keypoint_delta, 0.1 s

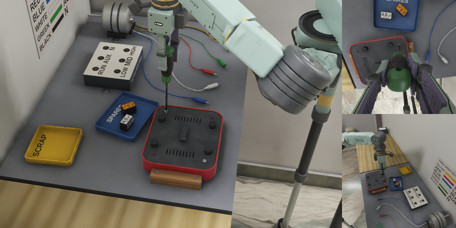R -12 661 903, 0 100 1, 34 -1 94, 31. Base. Camera 886, 0 68 73, 100 0 0

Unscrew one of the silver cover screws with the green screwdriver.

R500502501522500528481500472 B500500500
